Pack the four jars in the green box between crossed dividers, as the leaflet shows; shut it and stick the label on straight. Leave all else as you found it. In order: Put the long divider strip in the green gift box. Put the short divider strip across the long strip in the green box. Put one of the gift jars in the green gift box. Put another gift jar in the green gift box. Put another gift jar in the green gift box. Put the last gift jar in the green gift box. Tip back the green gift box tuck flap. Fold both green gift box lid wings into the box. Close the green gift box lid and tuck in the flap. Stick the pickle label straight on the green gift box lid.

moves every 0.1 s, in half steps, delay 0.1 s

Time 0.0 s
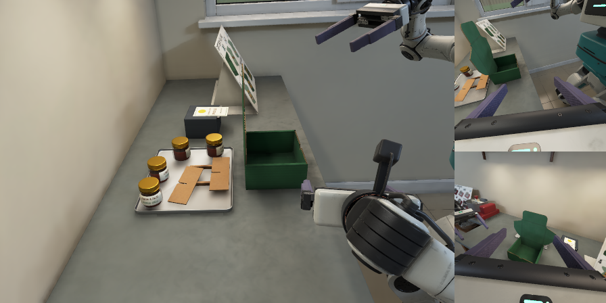C530 R563554461413533465464506593128e658575534 L548598370518545587598499480128e599598284

hold
R500496500 L500496500
R500484500e500484500 L500484500e500484500
R500470500e500468500 L500470500e500468500
R500458500e497458500 L500458500e500458500
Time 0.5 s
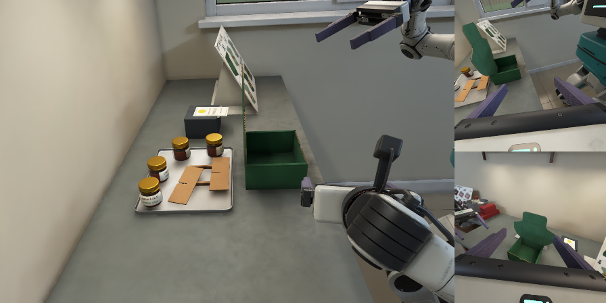C530 R563551461413533465464506593128e657574534 L548595370518545587598499480128e599597284

R500448500e493452500 L500448500e497456500
R500448500e494452501 L500448500e497456500
R500456500e497458500 L500456500e500458500
R500462500e500460500 L500462500e501460498
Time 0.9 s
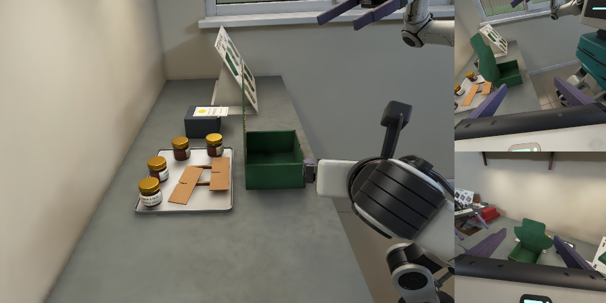C530 R563540461412533465464506593128e656564535 L548585370518545587598499480128e599588284

R500466500e503464500 L500466500e503462500
R500460500e500460500 L500460500e500460500
R500460500e500460500 L500460500e500460500
R500462500e500460500 L500462500e500462500
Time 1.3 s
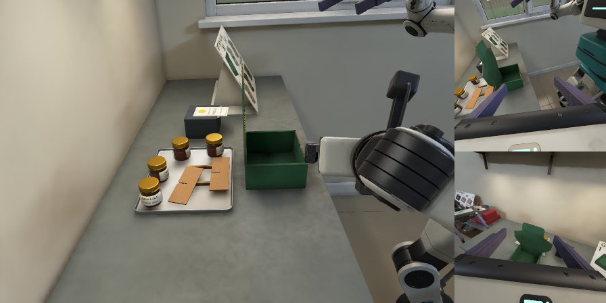C530 R563532461412533465464506593128e656555535 L548576370518545587598499480128e599579284

R500464500e500462500 L500464500e502464501
R500468500e506466499 L500468500e503464500
R500480500e508474499 L500480500e506470499
hold
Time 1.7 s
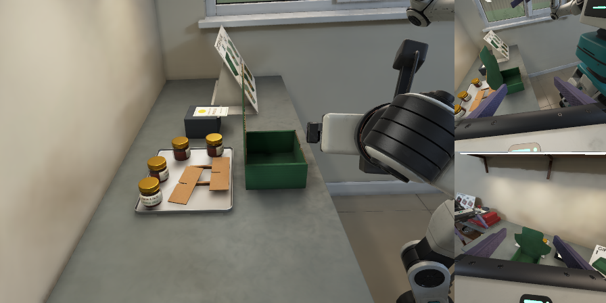C530 R563524461413533465464506593128e657547535 L548569370518545587598499480128e599571284

hold
hold
R500498500
hold
R500502497500500497460 L500500500500498497460
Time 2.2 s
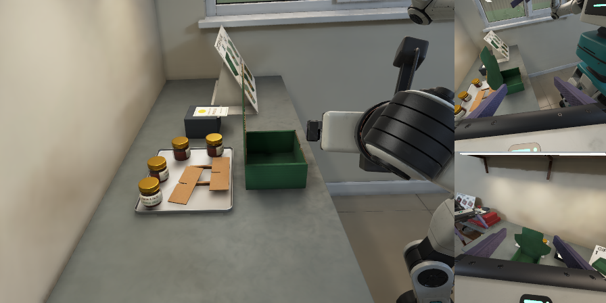C530 R563524461413533465464506593128e658546534 L548569370518545587598499480128e599569284

R498512489499498492460 L498504499496494492460
R495526476497494483460 L495510496493486482460
R492544460497492473460 L490518493490476470500
R494560441496490462460 L487526491485468459460
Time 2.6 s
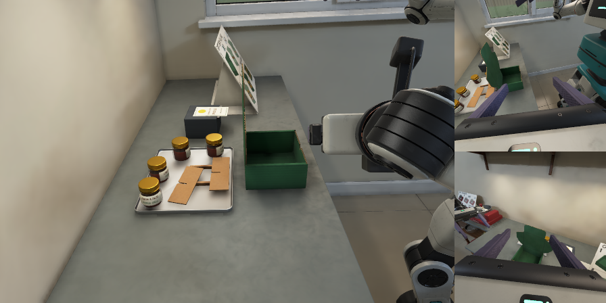C530 R563527459416538462463509592096e653546534 L548569370516546587599492486111e600568283

R499574427494488454460 L485530487480462453471
R510580418492488450460 L485530487478460449500
R524582413491490448474 L485532487479458447500
R534584410489492447500 L485532487480458446500
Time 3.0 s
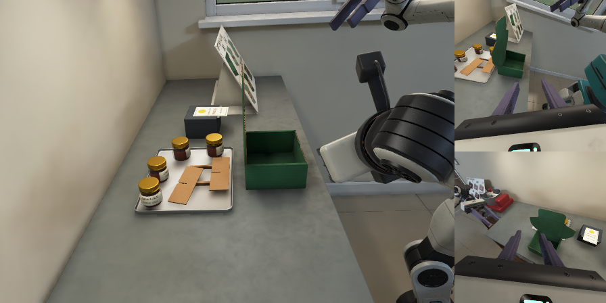C530 R562542443435561453461527588042e631549527 L545576367511555583590459515060e601564280

R539586410489494447500 L485532487479456447500
R538588411491494448500 L486532485481454449500
R537590416491494448500 L487530483482452450500
R534588420494492451500 L486528482483450453500
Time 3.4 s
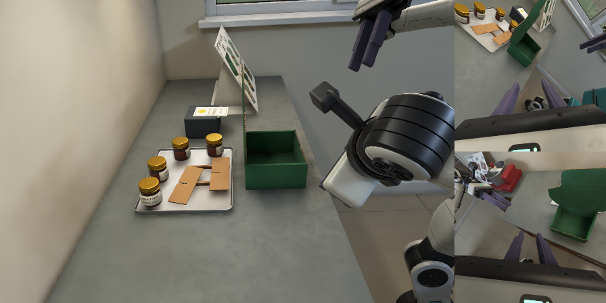C530 R569561424466576445472547583034e616555517 L542583364508564577557434549060e601561279

R529580430495492456500 L483528483483448455500
R523568442496492465500 L484526481485446457500
R517546460496494475500 L487526481486444458500
R509526477498498486500 L487526481486444458500
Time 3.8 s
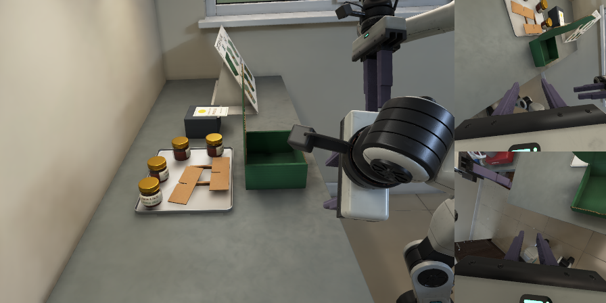C530 R576579408495580440485559580034e609563505 L538589360503572570509430571060e601558278

L485526479485444457500
L485526479485444457500
L487524481487442461500
L487522478487440463500
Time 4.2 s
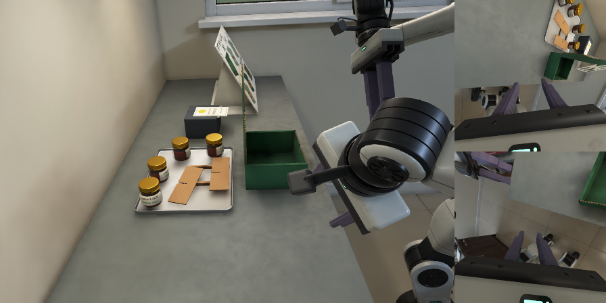C530 R577582405501580439488560579034e608565503 L535595356499579561457444571060e599556278

R500500500 L485520477489438467500
L485520477491438468500
L488518476492436470500
L486518475491436471500
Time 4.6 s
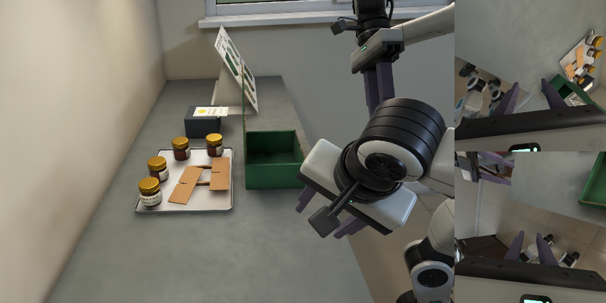C530 R577582405501580439488560579034e608565503 L532599351494585553418466545060e599555277

L486518475491436471500
L487518478491438471500
L490518480492444474500
L491514481494454478500
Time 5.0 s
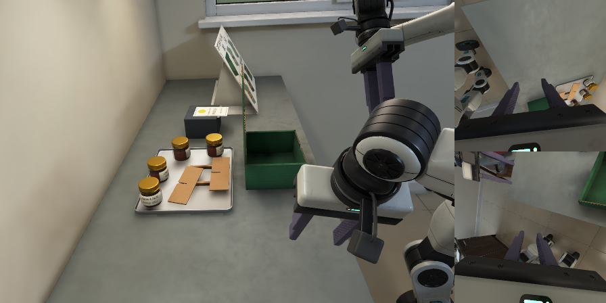C530 R577582405501580439488560579034e608565503 L529604346490590543401488502060e598554278

L495510486496468485500
L498504493496480492500
L500502497498492496500
hold
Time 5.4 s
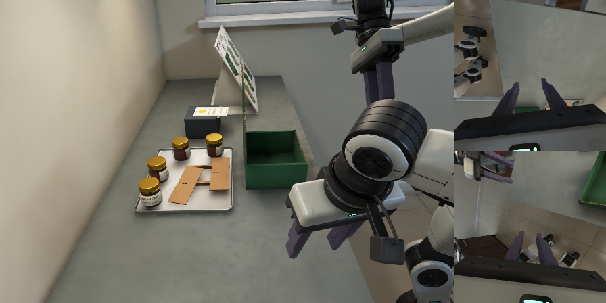C530 R577582405501580439488560579034e608565503 L528606343491593536403500476060e597555279

hold
hold
B507500493
B520500479
